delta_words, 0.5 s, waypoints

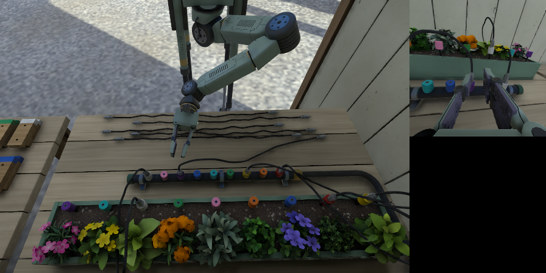R -102 606 347, -18 15 -97, -98 -13 16, 24. Base. Camera 716, -2 83 55, 100 2 0

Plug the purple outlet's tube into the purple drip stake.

R right 70 up 17 away 64 cw 34 tipright 6 B500500500
